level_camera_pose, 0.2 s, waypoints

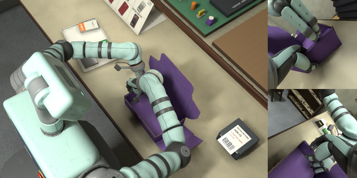R 1 1225 730, 5 100 -6, -63 7 77, 22, tips 12 23 104, 18 56 105, 3 58 106. L 42 1289 782, 3 100 -4, -60 5 80, 8, tips 13 -30 104, 18 -50 105, 4 -51 105. Base. Camera 1312, 0 85 52, 100 0 0
R500806432505600494437507577022t500500500i500500500m500500500 L510822446503600496440505580008t500500500i500500500m500500500 B500500500

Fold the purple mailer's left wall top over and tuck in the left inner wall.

R500806432505600494437507577021m500498499 L510822446503600496440505580005t501498499i500501500m500501500
